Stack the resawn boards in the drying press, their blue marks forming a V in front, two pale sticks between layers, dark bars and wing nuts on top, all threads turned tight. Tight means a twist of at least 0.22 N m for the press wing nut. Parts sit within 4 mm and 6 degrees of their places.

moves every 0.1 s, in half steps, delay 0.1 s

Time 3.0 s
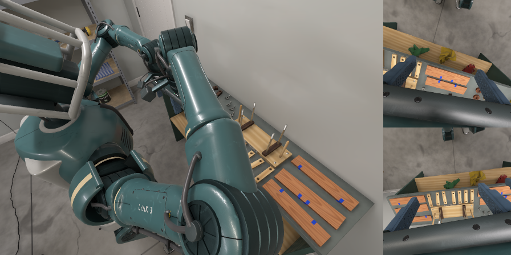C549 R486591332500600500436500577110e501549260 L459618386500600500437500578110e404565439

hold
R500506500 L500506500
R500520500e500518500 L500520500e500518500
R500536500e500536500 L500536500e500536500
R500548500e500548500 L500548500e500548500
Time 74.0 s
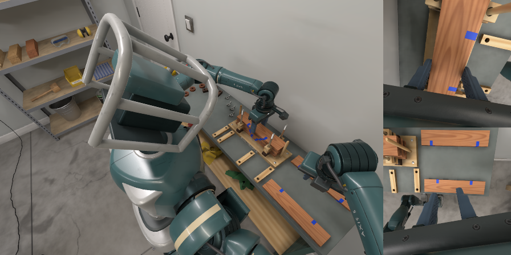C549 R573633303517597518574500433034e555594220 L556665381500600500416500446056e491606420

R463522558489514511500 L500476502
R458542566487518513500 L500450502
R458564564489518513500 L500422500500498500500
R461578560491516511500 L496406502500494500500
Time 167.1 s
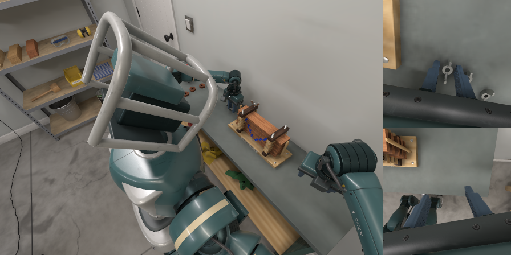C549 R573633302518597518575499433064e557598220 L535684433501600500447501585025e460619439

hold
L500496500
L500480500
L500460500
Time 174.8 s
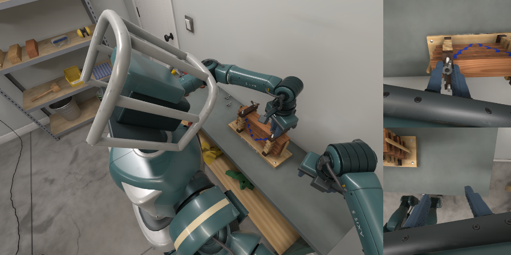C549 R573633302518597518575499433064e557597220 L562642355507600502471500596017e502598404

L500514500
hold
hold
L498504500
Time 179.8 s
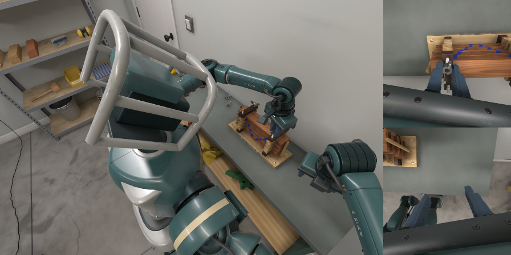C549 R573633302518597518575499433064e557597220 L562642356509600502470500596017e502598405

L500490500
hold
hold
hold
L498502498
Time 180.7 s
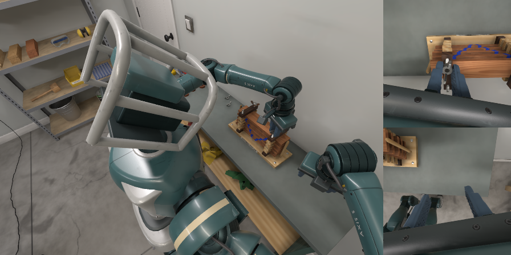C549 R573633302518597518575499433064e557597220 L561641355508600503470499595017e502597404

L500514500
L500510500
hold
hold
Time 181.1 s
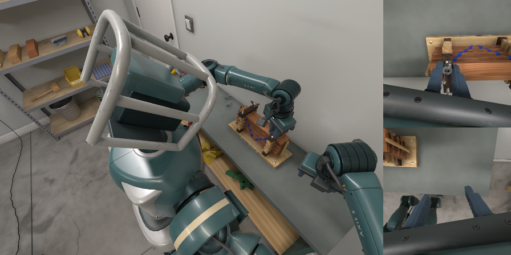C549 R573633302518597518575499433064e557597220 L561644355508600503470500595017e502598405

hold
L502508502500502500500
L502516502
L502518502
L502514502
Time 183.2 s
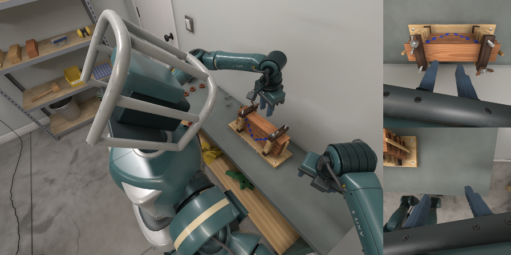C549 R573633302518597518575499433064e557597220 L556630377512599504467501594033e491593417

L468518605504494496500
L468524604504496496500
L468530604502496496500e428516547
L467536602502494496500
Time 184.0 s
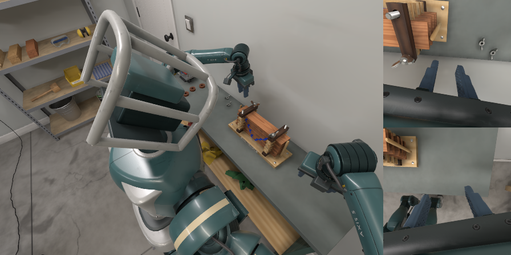C549 R573633302518597518575499433064e557597220 L544643421519598507461501592033e463602438

L472560591
L472564589502496498500
L474566585502496496500
L474568583504494496500
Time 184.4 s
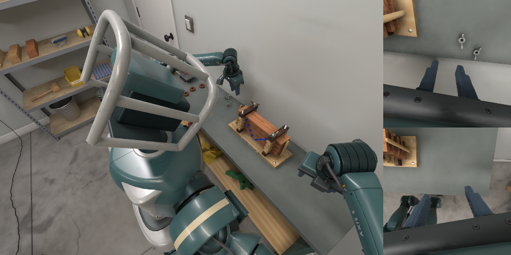C549 R573633302518597518575499433064e557597220 L538656440521597509457501590033e453608441

L473566581504496496500
L479558570502496496500
L483546556
L489528533
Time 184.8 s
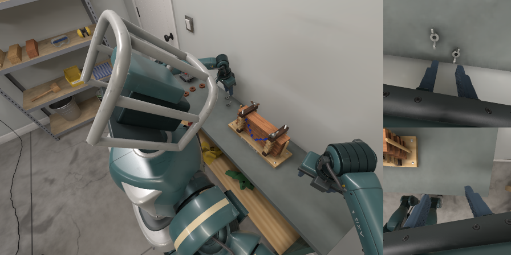C549 R573633302518597518575499433064e557597220 L534670456524597511455501589033e446613442

L495512515
hold
hold
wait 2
L500518498502500500500
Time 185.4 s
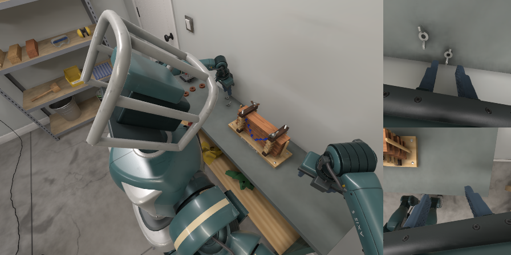C549 R573633302518597518575499433064e557597220 L533672459524597511454501589033e445615442

L498536496
L498546496
L500540500
L500532500500498500500
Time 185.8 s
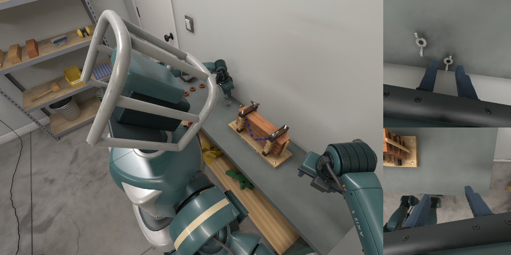C549 R573633302518597518575499433064e557597220 L532678458524596512454500589033e445617442

L500522500
hold
hold
hold
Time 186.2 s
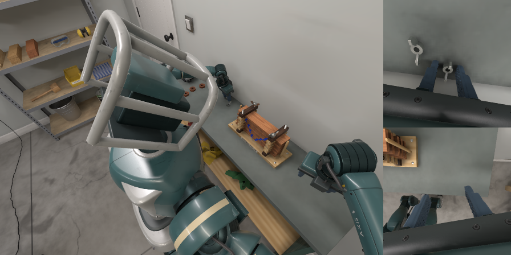C549 R573633302518597518575499433064e557597220 L533683458524596512454500589033e445619442

L500500500500500500467
hold
hold
hold
hold
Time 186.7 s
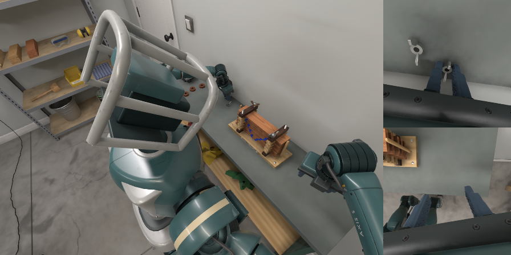C549 R573633302518597518575499433064e557597220 L533683458524596512454500589018e445619442

hold
L500490500
L500472500
L500450500
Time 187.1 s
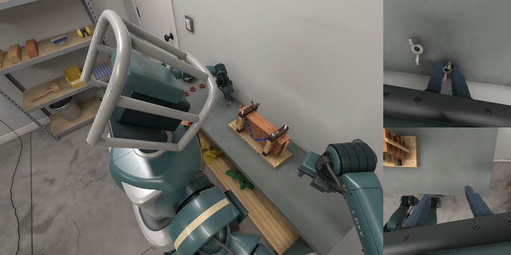C549 R573633302518597518575499433064e557597220 L533682458524596512454500589017e445619442

L500434500
L500432500
L500444500e498472502
L500464500
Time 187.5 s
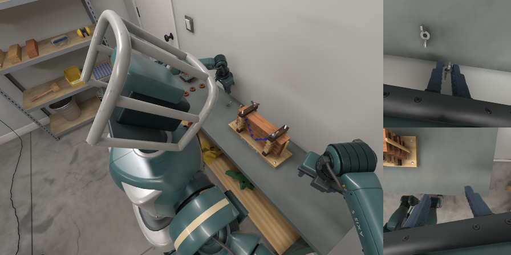C549 R573633302518597518575499433064e557597220 L532669458524596512454500589017e444614442

L500484500
hold
hold
hold
L500476498
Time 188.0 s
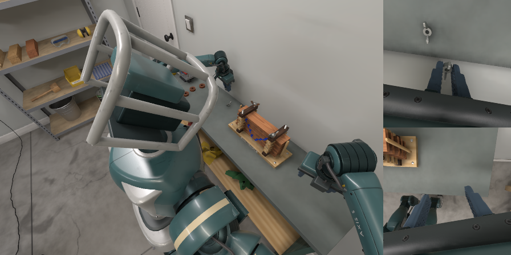C549 R573633302518597518575499433064e557597220 L532666458524596512454500589017e444612443

L502448496
L509418485500502500500
L515406472500506500500
L526410451500508500500
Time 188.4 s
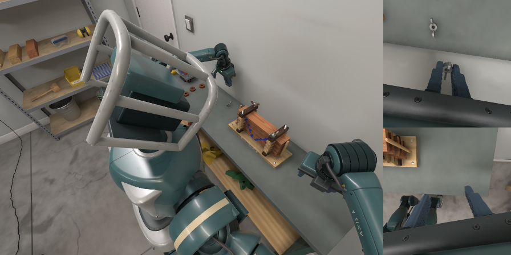C549 R573633302518597518575499433064e557597220 L533653456524596512455500589017e445609443

L536424430500510500500
L544448413500514500500
L549468403500516500500
L553482399500516500500
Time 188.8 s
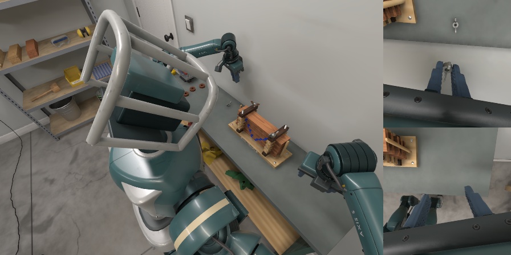C549 R573633302518597518575499433064e557597220 L541639441525596510463500593017e452603441

L555486398500516500500
L553490397500516500500
L553492397500518500500
L553496397500518498500e561486470
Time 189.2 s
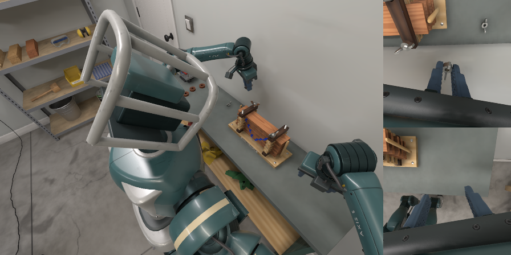C549 R573633302518597518575499433064e557597220 L551636419525596507474499597017e465601437

L553500397498516498500
L553502399498516500500
L553504399500516500500
L553506397500516500500
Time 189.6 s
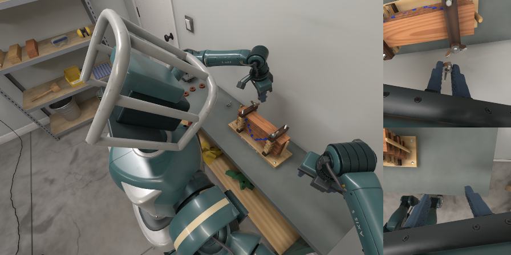C549 R573633302518597518575499433064e557597220 L562636397526597503486500599017e479598429

L553508397500516498500
L553510399500516498500
L549512405500516500500
L539510422500514500500
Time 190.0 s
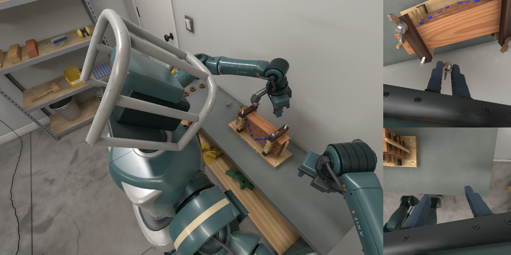C549 R573633302518597518575499433064e557597220 L572638375527596501498500600017e493598417

L529508445500510498500
L515504472
hold
hold
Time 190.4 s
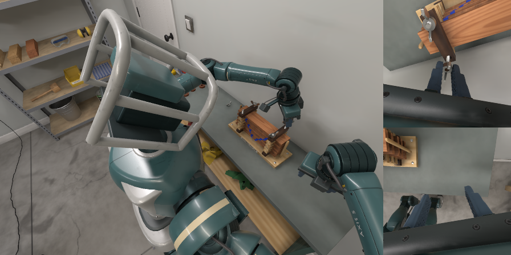C549 R573633302518597518575499433064e557597220 L577640365527596499503500600017e500598407

hold
L500498500498500502500
L502498502
L502502502
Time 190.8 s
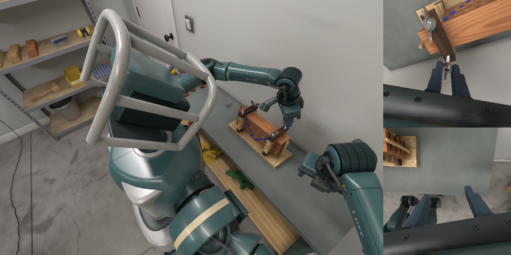C549 R573633302518597518575499433064e557597220 L577640365526596498503501600017e500598407

L500506500
L498510500
L500514500
L500512500
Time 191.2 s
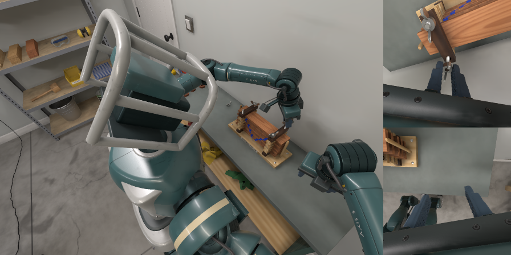C549 R573633302518597518575499433064e557597220 L577641365526597498503501600017e500599407

hold
hold
hold
L500508500
L500516500500502502500
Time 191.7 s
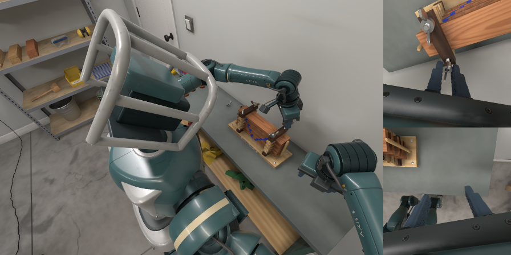C549 R573633302518597518575499433064e557597220 L577642365526596498503501600017e500600407

L500518500
L502512500500500500500
hold
hold
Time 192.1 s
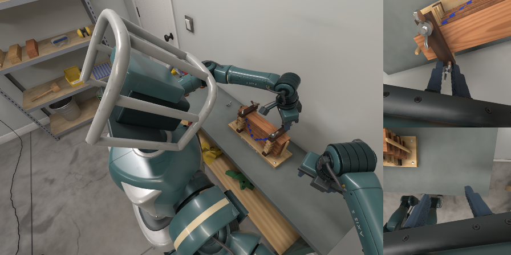C549 R573633302518597518575499433064e557597220 L577645365525597498504501600017e501601407

hold
L502504500500500500513
hold
hold
hold
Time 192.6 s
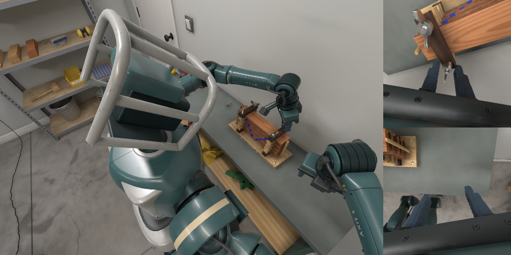C549 R573633302518597518575499433064e557597220 L577646365525597498504501600030e501601407

L496488502
L494468503
L489442507500498500500
L481420514500496500500
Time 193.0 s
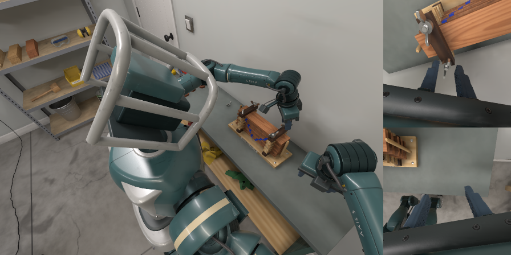C549 R573633302518597518575499433064e557597220 L577641365525597498504501600030e500600408

L469414531500492502503
L459426552499486506500
L453450573499480508500
L448478587499476508500
